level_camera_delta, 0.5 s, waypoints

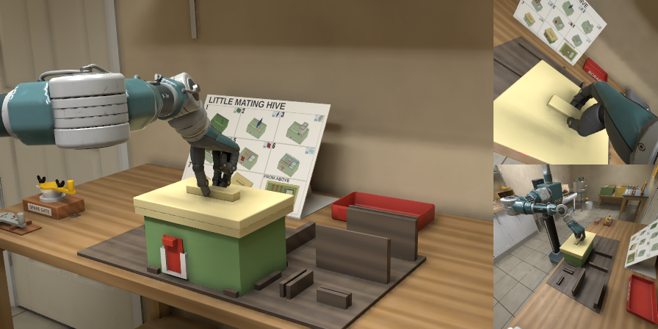R -83 370 1251, -1 100 0, 60 0 80, 20, tips 15 30 124, 23 65 125, 6 65 125, -10 43 56, -22 42 51. Base. Camera 553, -1 25 97, 100 4 0

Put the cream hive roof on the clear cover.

R500511500500500500485t503529489i498484495m499485494r500499500l501500500 B500500500
